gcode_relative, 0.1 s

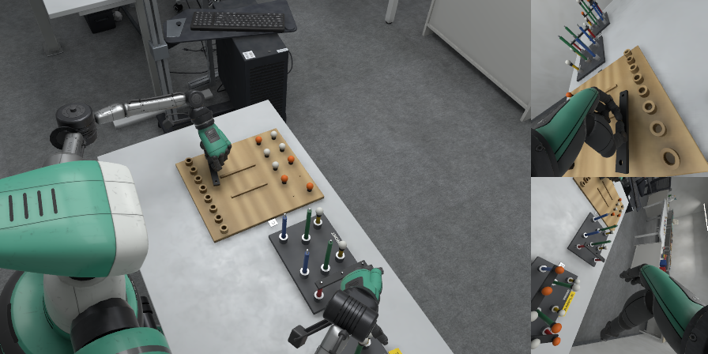R 540 -309 329, 46 -27 -84, 31 94 -13, 96, tips 15 -12 123, 21 106 124, 4 106 125, -13 107 122, -28 104 102. L 493 390 27, 0 0 -100, -17 99 0, 0, tips 17 -36 106, 20 -51 107, 7 -45 63, -10 -43 56, -22 -42 51. Base. Camera 180 -571 1211, 29 56 -78, 89 -45 1

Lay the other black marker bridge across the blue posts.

T2 G91 G1 X11.0 Y-11.9 Z9.5 A0.0 B0.0 C0.2 S0.0
